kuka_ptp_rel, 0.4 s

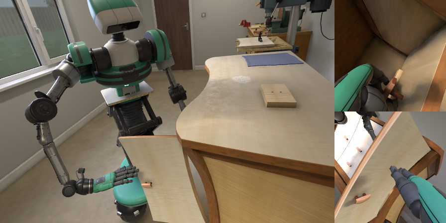R joints 70 46 -132 60 -150 -65 -153, 413 -212 623, 10 58 -81, 16 79 59, 30, tips 55 104 75, 27 144 97, 4 154 102, -18 145 97, -40 123 85. L joints 23 9 -20 53 87 41 -87, 619 302 622, 51 56 -66, -79 -1 -62, 12, tips 14 -29 122, 15 -69 125, 6 -43 70, -10 -41 60, -22 -40 54. Torso joints 217. Camera 1083 -252 1292, -81 37 -45, 47 88 -12

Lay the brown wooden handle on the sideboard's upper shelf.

R: GRIP(29.3)
L: PTP_REL {A1 -4.68, A2 0.56, A3 1.67, A4 7.22, A5 1.74, A6 -0.31, A7 -4.09}
L: GRIP(42.0)
L: SET_thumb({thumb_x 1.7, thumb_y 9.1, thumb_z -0.7})
L: SET_middle({middle_x 0.1, middle_y -1.3, middle_z 1.8})
L: SET_ring({ring_x 0.1, ring_y 0.7, ring_z 5.2})
L: SET_little({little_x 1.2, little_y 1.2, little_z 4.5})
